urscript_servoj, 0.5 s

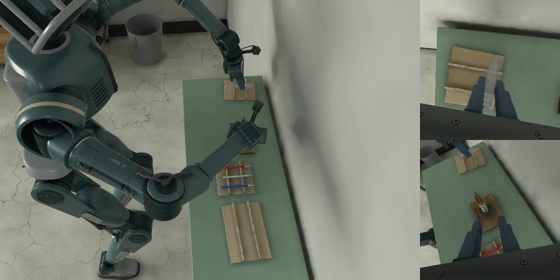R joints 85 38 -97 85 -66 45 -42, 549 -67 159, 15 64 -75, 97 -24 -2, 28. L joints 95 38 -124 82 -93 48 40, 575 241 67, 28 -3 -96, -13 -99 0, 17. Torso joints 374. Base. Camera 374 -865 1154, 4 61 -79, 100 -8 0
servoj([1.4799, 0.6669, -1.7013, 1.4882, -1.1513, 0.7812, -0.7249]) # right
rq_move(191) # right
servoj([1.6622, 0.6587, -2.1586, 1.4368, -1.6228, 0.8308, 0.7051]) # left
rq_move(216) # left
set_torso([0.374])
set_base([0.000, 0.000, 0.0000])

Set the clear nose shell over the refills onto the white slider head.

servoj([1.4870, 0.6692, -1.6997, 1.4922, -1.1503, 0.7865, -0.7197]) # right
servoj([1.6847, 0.8044, -2.1321, 1.6384, -1.9217, 0.6219, 0.7063]) # left
rq_move(226) # left
set_torso([0.370])
set_base([0.000, 0.000, 0.0003])
